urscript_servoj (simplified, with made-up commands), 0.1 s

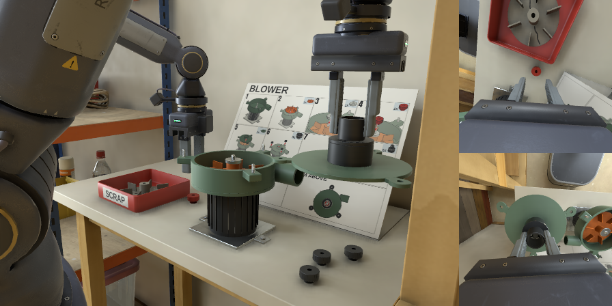R joints 26 18 26 81 -28 83 -9, 469 -339 227, 0 0 -100, -20 98 0, 35. L joints -18 44 5 83 -25 63 -36, 513 52 91, 0 0 -100, 95 31 0, 41. Torso joints 452. Base. Camera -8 -564 304, 70 68 -23, 69 -72 0
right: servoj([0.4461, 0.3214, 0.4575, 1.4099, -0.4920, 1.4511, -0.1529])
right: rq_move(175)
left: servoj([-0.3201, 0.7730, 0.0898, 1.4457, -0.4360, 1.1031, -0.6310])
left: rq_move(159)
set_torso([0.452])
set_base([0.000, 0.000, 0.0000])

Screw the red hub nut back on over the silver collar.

right: servoj([0.4455, 0.3200, 0.4580, 1.4086, -0.4916, 1.4538, -0.1532])
right: rq_move(197)
left: servoj([-0.2854, 0.8247, 0.0959, 1.4806, -0.4722, 1.0183, -0.7092])
set_base([0.000, 0.000, 0.0001])
